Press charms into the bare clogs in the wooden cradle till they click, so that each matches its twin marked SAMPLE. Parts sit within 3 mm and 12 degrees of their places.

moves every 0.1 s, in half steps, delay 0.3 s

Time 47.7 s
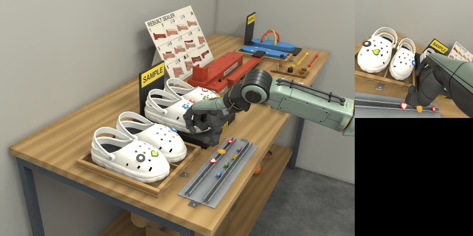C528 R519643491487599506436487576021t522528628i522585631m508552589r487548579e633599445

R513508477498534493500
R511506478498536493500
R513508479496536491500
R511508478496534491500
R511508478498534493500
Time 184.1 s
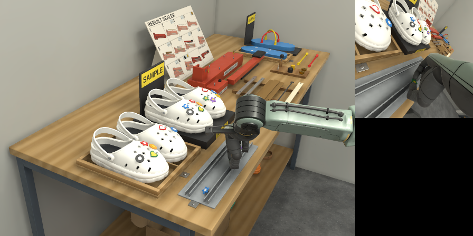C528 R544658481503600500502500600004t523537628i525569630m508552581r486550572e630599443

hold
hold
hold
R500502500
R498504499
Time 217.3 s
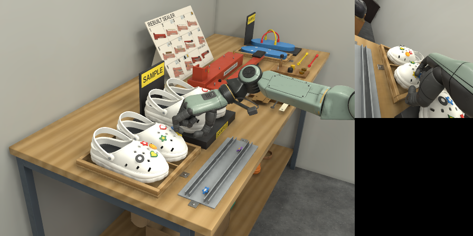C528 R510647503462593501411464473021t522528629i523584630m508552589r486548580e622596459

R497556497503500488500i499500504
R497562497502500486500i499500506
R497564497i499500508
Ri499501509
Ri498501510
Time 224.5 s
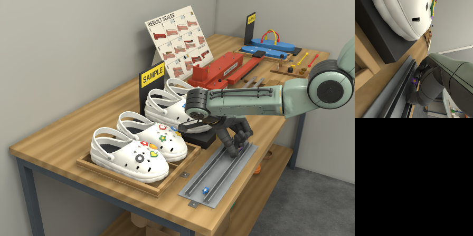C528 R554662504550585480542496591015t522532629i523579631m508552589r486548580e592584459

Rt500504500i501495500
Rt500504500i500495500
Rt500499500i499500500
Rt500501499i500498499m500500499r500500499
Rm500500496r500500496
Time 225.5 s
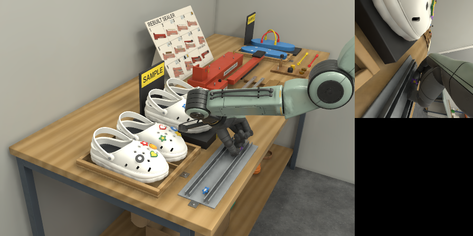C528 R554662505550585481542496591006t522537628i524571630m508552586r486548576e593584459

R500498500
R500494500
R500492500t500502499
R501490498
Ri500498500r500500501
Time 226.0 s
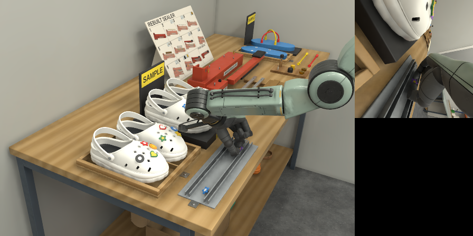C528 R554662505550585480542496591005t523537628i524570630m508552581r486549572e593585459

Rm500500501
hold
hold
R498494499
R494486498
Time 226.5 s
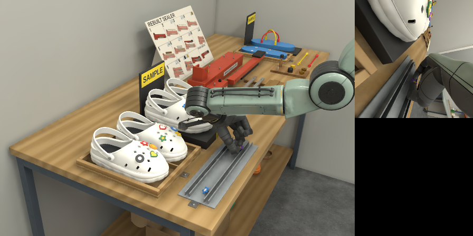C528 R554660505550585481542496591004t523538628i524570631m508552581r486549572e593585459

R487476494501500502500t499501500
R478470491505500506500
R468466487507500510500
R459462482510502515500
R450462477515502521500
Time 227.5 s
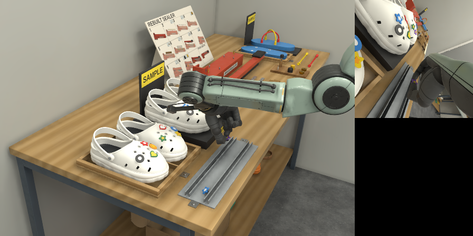C528 R540648499533594491544493589004t522537629i524569631m508552582r486550572e593586454

R439484474520504531500
R437486473520502531500
R438492476521502529500
R442498479519502526500t501503499i501496498
R448502485514502523500
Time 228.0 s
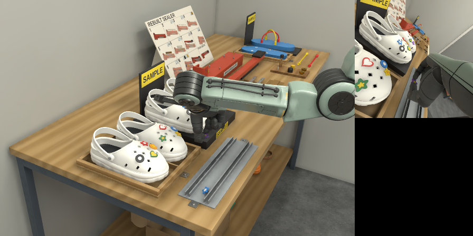C528 R521642493505599510550489586004t522537629i524569631m508552582r486550572e592586448

R456502487511500520500
R467504492509500513500
R478504496504500507500
R488502499501500504500
hold
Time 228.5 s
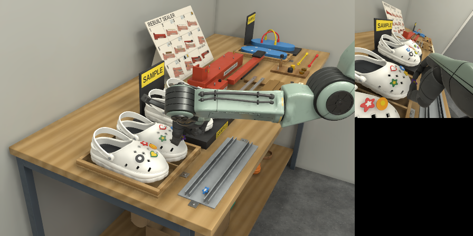C528 R505641488482595527554487583004t522537629i525569631m508552582r486550572e588583443

hold
hold
hold
hold
hold
R506498495
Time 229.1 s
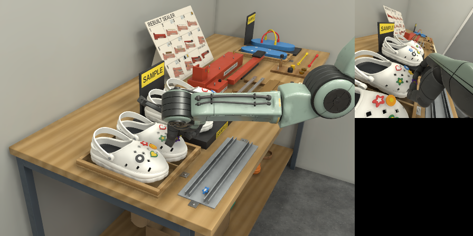C528 R502642488479594528555487583004t522538629i525568630m508552582r486550572e586582442

R510496493
R517498490498496499500
R520500487497492497500
R525504485495486494500
R528508483492480493500
R527514485488474490500
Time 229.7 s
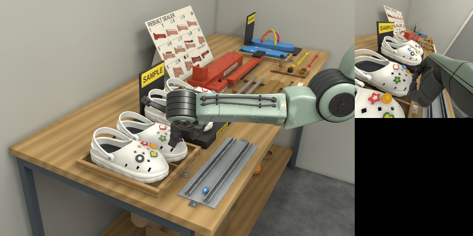C528 R505642486479594527553488584004t522538629i525568630m508552582r486550572e589584442

R526514489487470488500
R524516488487468488500
R522518490486468490500
R521520492486468490500
R522520490485468487500
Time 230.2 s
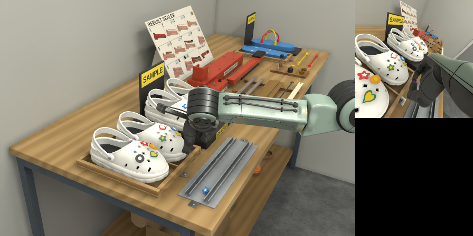C528 R512645481483598513531493595004t522538629i525568630m508552582r486550572e601590442

R522520490485468487500
R519522491486468490500
R517524490486468490500
R517524492486472490500
R514524494490476491500
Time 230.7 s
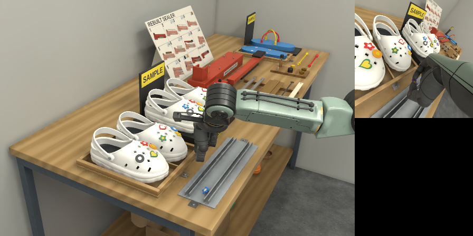C528 R518650477493600495500505600004t523538629i525568630m508552582r486550572e612595443

R510520495492480493500
R507516496493486494500
R505512497495492496500
R502506499498496499500t500503499i500498499
hold
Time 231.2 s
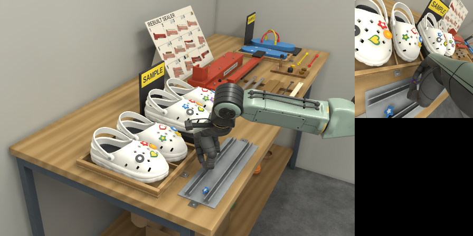C528 R522657475504599484477516596004t523538629i525568630m508552582r486550572e617596445

hold
hold
hold
R499502502
R499506502
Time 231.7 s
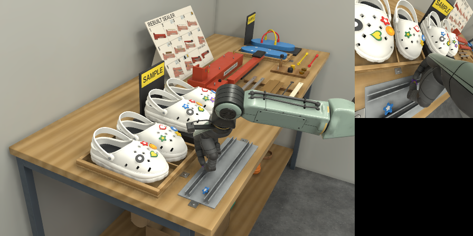C528 R523658474505598483475518595004t522538629i525568630m508552582r486550572e617596445

R499508502
R500506500
R500506500
R500506500
R500506500
R500506500i500499500
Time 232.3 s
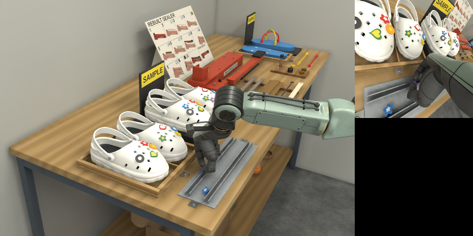C528 R523659475505598483475518595004t522538629i525568630m508552582r486550572e617596445

hold
Ri500498500
hold
hold
hold
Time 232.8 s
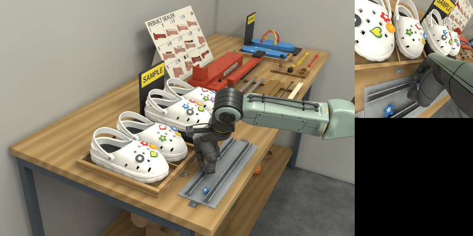C528 R523660475505598483475518595003t522539628i525568630m508552582r486550572e617596445

Rt500501500i500499500
Rt500499500i500501500
hold
Rt500498500i500502500
Rt500498500i500502500
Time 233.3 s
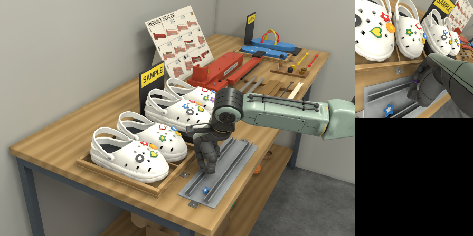C528 R523660475505598483475518595002t522539628i525567631m508552582r486550572e617596445

Rt500496500i499504500
Rt500494500i499509500m500500503r500499503
Rt500491502i498512500r500499505
Rt500492500i499511500r500499505
Rt500496500m500500505r500500504
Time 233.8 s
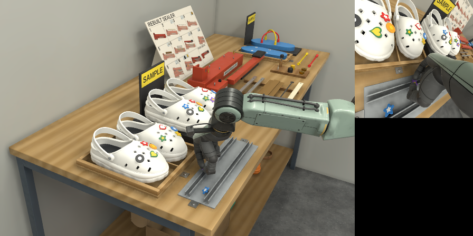C528 R523660475505598483475518595006t522536628i524570631m508552582r486550572e617596445

Rt500500499
hold
Rr500500501
hold
hold
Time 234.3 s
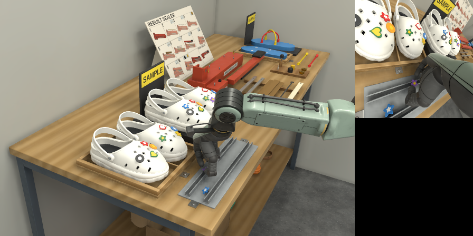C528 R523660475505598483475518595022t522527629i523584631m508552588r486548579e617596445

R500496500502496501500
R502492501504492501500
R504488499505488504500
R505482497507484504500
R506478495511480505500
R507476496512478508500
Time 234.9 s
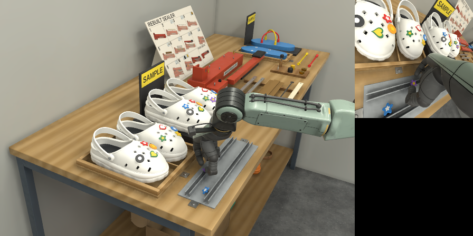C528 R523659475505599485470516594021t522528628i523584631m508552589r486548580e618596445

R509480496512476508500
R509488496513476506500
R507494498511480505500
R505496497508482507500
R505500497505486504500
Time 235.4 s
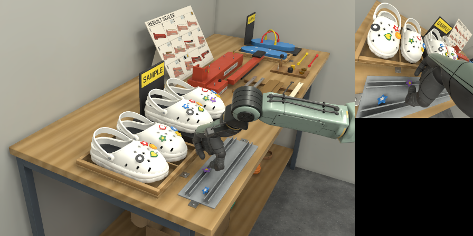C528 R525654474501600497451503587021t522528628i523584631m508552589r486548580e628598443

R502502499503492503500
R502504501
hold
hold
hold
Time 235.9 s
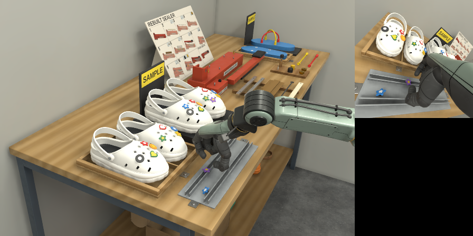C528 R526653474497600503440496580021t522528628i523584631m508552589r486548580e635599442

hold
R493516502500492500500
R486532504500486500500
R489532503500490500500
R495524503
R500516500
R502508501
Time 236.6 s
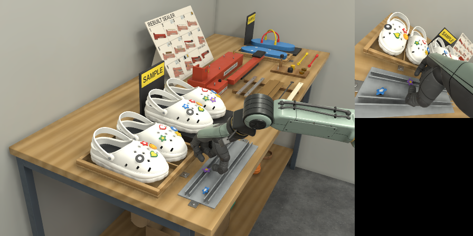C528 R525657475497600503436496577021t522528628i523584631m508552589r486548580e634599443

R502504501
hold
hold
hold
Rt500503500i500496500
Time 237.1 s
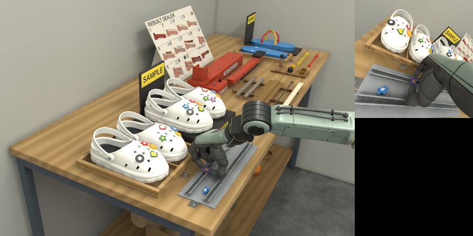C528 R524661475497600503435496576021t522528628i523584631m508552589r486548580e634599443

Rt500505500i500495500
Ri500495500
Ri501495500
Rt500502500i501495500
Rt500502500i501495500
Rt500503500i500495500
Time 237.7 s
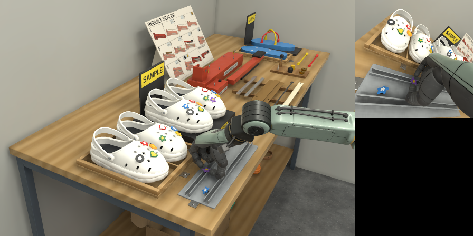C528 R524661475497600503435496576015t522532628i523580631m508552589r486548580e634599443

Rt500503500i500495500
Rt500503500i501495500
Rt500499500i500499499
Rt500501499i500497498m500500498r500500498
Ri500498498m500500496r500500496
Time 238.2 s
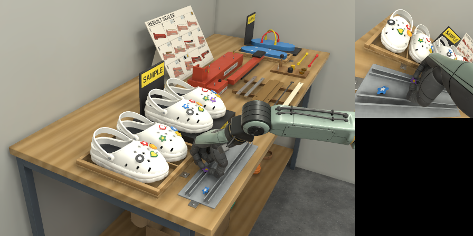C528 R524661475497600503435496576007t522536629i524572631m508552589r486548580e634599443

Rt500503499i500497499
Rm500500496r500500496
Rt500501500m500500497r500501497
hold
hold
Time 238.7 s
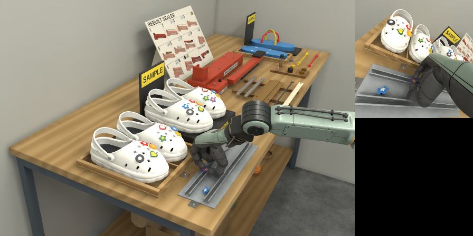C528 R524661475497600503435496576006t522537628i524572631m508552586r487549576e634599443

R500494500
R498486499
R495478503501504502500t500502499i500496499
R493472504505508506500
R490468505506514508500
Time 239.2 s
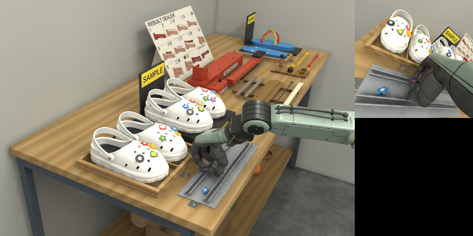C528 R524660475497600503435496576006t522537629i524571631m508552583r486549573e634599443

R486466506506520508500
R483466510507526510500
R481470509509530513500
R476474510511532514500
R474476511511532514500i501497498m500500499
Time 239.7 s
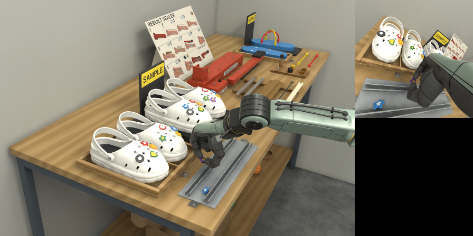C528 R521652477492599508446488583006t522537629i524571631m508552583r486549573e632599442

R473478513511532514500t501503499r500500499
R473480513511532514500m500501498
R471482514511532514500r500501498
R470484516511532514500
R470490516511530514500
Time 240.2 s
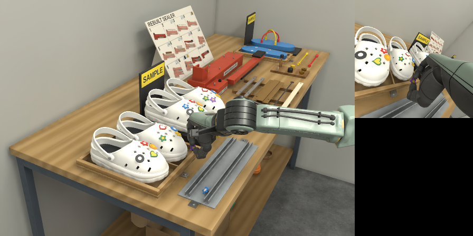C528 R514645481483596522476474594006t523537629i524570631m508552582r486549573e623597441

R470496516509528513500
R475498515507526510500
R479500515506520508500
R484502512504514507500
R489504509503510505500
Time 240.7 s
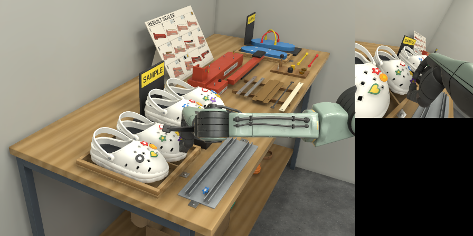C528 R505641486479591536508464593006t523537629i525570631m508553581r486550571e607593440

hold
hold
hold
hold
hold
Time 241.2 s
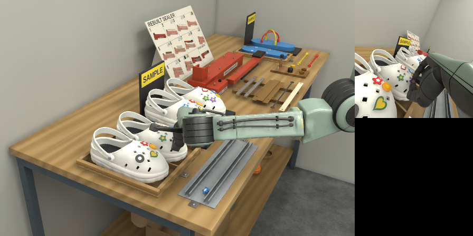C528 R502642488479589541519462591006t523537629i525570631m508553581r486550571e597589440

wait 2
R490504507497492510500
R479508515493486517500
R486508513495490511500
R496506507
R499506502499498502500
R498504501
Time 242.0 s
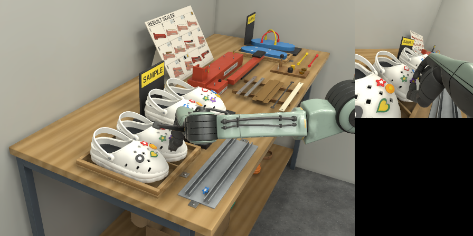C528 R499643490470588537516466593006t523537629i525570631m508553581r486550571e600590441

R499504502500500500500
R499504502
R499504502
hold
R502502501
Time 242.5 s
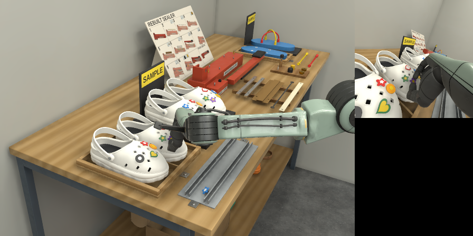C528 R499645491469588536515467593006t523537629i525570631m508553581r486550571e601590441

R502500499
R502500499
hold
hold
Ri500498500
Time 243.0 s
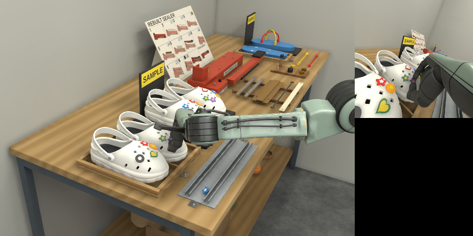C528 R499645491469588536515467593006t523537629i525570631m508553581r486550571e601590441

Rt500501500i500499500
Rt500499500i500501500
hold
Rt500499500
Rt500498500i500501500
Rt500496500i500503500
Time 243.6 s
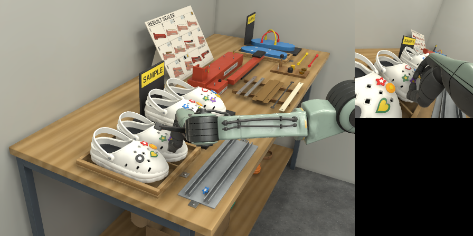C528 R499645491469588536515467593007t523536629i524571631m508553581r486550571e601590441

Rt500494500i499509499m500500503r500499502
Rt499492500i498511499m500499506r500498505
Rt499495500i498509500m500499506r500499506
Rt500499499m500500505r500499505
Rt500501500m500500503r500500503
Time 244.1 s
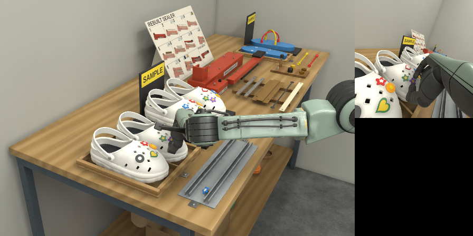C528 R499645491469588536515467593014t523532629i524575631m508553581r486550572e601590441

Rm500500502r500500502
Rt500501500
Rm500500501
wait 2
R503494497
R504488493501498498500
R504492487500490492500
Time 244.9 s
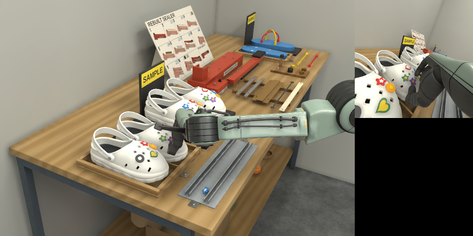C528 R499645491469588536515467593021t522528629i522584631m508552590r486549579e601590441

R504500480500480485500
R502504480501474482500
R501506482501474482500
R501508484501474482500
R501512484501476484500
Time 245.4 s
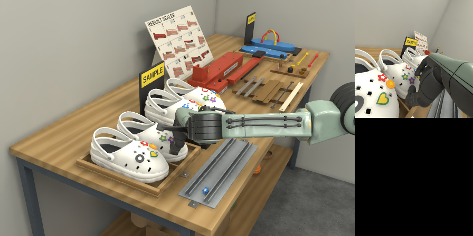C528 R500644488472590534505466594021t522528629i522584631m508552590r486549579e604592441

R498512491500486492500
R499512502
R500518506498500499500
R502528507495500496500
R504538507491500495500
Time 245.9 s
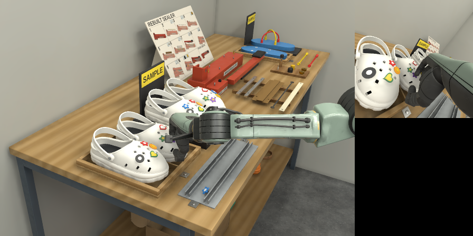C528 R500646483479593530480466592021t522528629i522584631m508552590r486549579e608593441

R504548509491500495500
R505558510490500493500i499501504
R507566510488502490500i499501506
R508566509i499502508
R506564508i498502510
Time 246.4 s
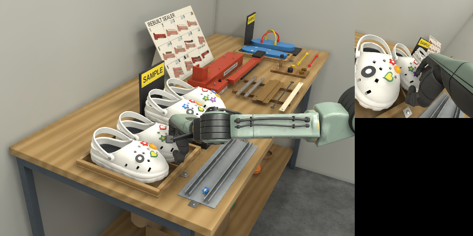C528 R500648484478593528480467592020t522528629i523583626m508552590r486549579e607593441

Ri498503511
Ri498503512
R507562506i498504513
R505548504490500491500
R504532501493500494500
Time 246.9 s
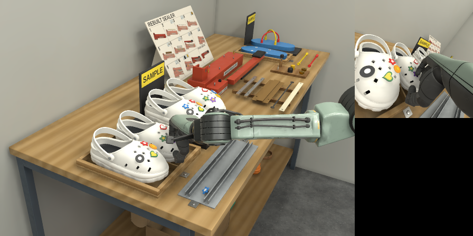C528 R500648484477593528481467592020t522529628i524582624m508552590r486549579e607593442

R502516501495500494500i498503508
R501502498497502497500i498502506
R503492497i498503504
R507488496
R507488496497496497500i499502499
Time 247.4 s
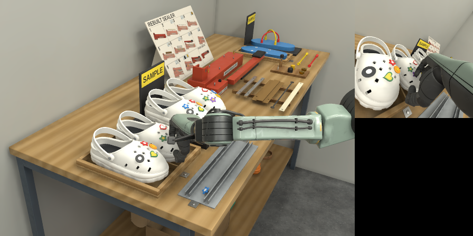C528 R500647483476592530480465592020t522529628i523583633m508552590r486549579e609594441

R506492493499490498500i501499495
R507496492501486498500i501498494
R509500490499482496500
R512500489500474492500
R514500487502468492500
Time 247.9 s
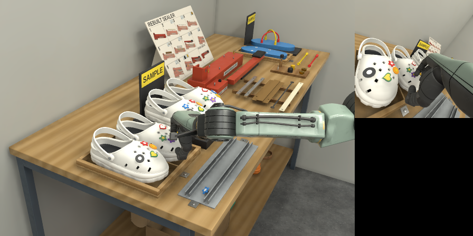C528 R501644482477593528477467592021t522529628i522586635m508552590r486549579e612595441

R514502487502466492500
R514504487500464492500
R512506489500464492500
R512506489500464492500
R512506489500464492500
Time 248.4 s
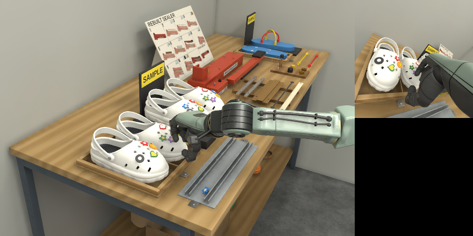C528 R505644478477594523452468582021t522529628i522584630m508552590r486549579e622597442

R512508489503464490500
R512508489503464490500
R512506489500464492500
R511506491500464492500
R512508489501464490500
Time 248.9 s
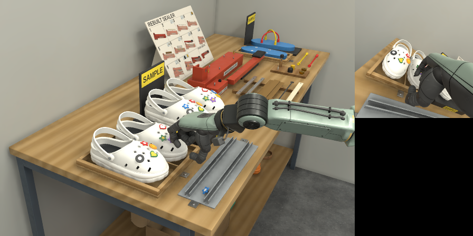C528 R508646475479596517424473559021t522529628i522584630m508552590r486549579e632599443

R510508488501464490500
R510508488500464492500
R511508491500464492500
R511508491503464490500
R510508488503464490500
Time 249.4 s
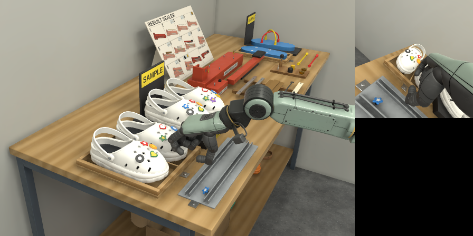C528 R511648471483598511406480529021t522529628i522584630m508552590r486549579e635599443

R510510488501464490500
R510510488501464490500
R509508490501466490500
R509508490501466490500
R512510489501464490500
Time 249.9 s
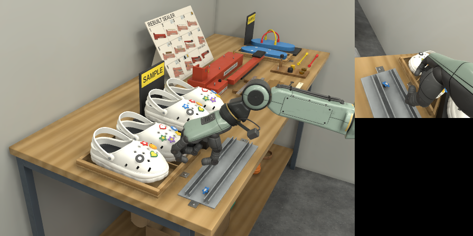C528 R514650468488599508401489495021t522529628i522584630m508552590r486549579e633599445

R510508488501464490500
R510508488501464490500
R510510488501464490500
R509510490501464490500
R507510490501464490500
